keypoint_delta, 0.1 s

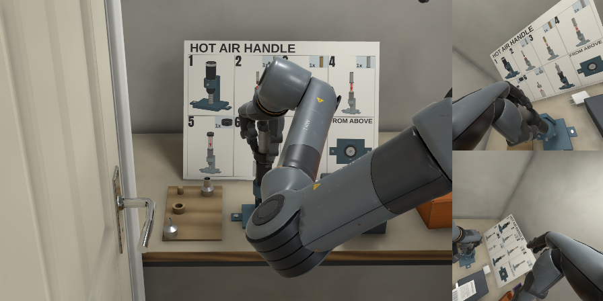R 292 433 1254, 0 100 0, -55 0 84, 96, tips 17 -13 122, 29 106 123, 6 107 125, -18 107 121. L 69 747 1230, 1 100 1, 37 0 -93, 32, tips 17 -22 123, 26 -70 125, 6 -71 124, -14 -43 57. Camera 909, 0 52 85, 100 1 0

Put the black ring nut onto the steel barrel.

R500500500 L500506500494500514505500486t502484496i499510498m500507498r500500500
